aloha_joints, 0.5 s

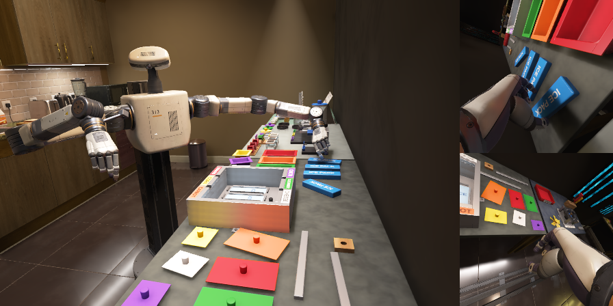R joints 76 76 -58 115 72 -78 38, 522 -360 993, 0 0 -100, 100 0 0, 13, tips 15 27 124, 15 67 125, 6 44 74, -10 40 66, -21 39 59. L joints 70 78 -82 50 138 -65 -118, 527 655 831, 39 17 -91, -41 91 -1, 42, tips 15 -7 124, 15 -86 125, 6 -43 74, -10 -41 66, -21 -39 59. Torso joints 602. Base. Camera 1424 -557 1282, -79 55 -27, 59 81 -6
[1.223, 1.362, -1.426, 0.868, 2.415, -1.139, -2.054, 0.44, 0.015, -0.007, 0.124, 0.015, -0.086, 0.125, 0.006, -0.043, 0.074, -0.010, -0.041, 0.066, -0.021, -0.039, 0.059, 1.325, 1.330, -1.017, 2.015, 1.253, -1.364, 0.661, 0.14, 0.015, 0.027, 0.124, 0.015, 0.067, 0.125, 0.006, 0.044, 0.074, -0.010, 0.040, 0.066, -0.021, 0.039, 0.059, 0.602, 0.000, 0.000, 0.000]

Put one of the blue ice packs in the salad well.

[1.187, 1.346, -1.423, 0.848, 2.437, -1.121, -2.081, 0.36, 0.015, -0.013, 0.124, 0.015, -0.080, 0.125, 0.006, -0.043, 0.075, -0.010, -0.041, 0.066, -0.021, -0.039, 0.059, 1.325, 1.328, -1.017, 2.015, 1.253, -1.365, 0.661, 0.14, 0.015, 0.027, 0.124, 0.015, 0.067, 0.125, 0.006, 0.044, 0.074, -0.010, 0.040, 0.066, -0.021, 0.039, 0.059, 0.602, 0.000, 0.000, 0.000]
